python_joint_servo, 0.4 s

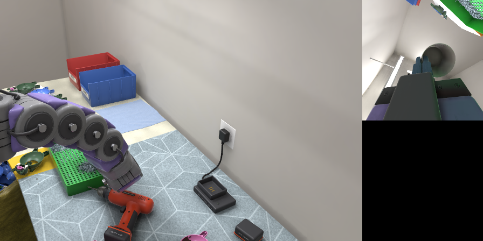R joints -30 34 15 14 113 32 -17, 651 377 173, 28 95 16, -68 32 -66, 6. Torso joints 95. Base. Camera 52 -476 797, 68 53 -51, 64 -77 4
arm.servo_j([-0.531, 0.585, 0.256, 0.245, 1.964, 0.557, -0.302])
arm.gripper.move(0.006)
torso.move(0.095)
base.move(0.000, 0.000, 0.000)

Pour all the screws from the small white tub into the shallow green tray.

arm.servo_j([-0.382, 0.479, 0.244, 0.274, 1.453, 0.406, -0.198])
arm.gripper.move(0.000)
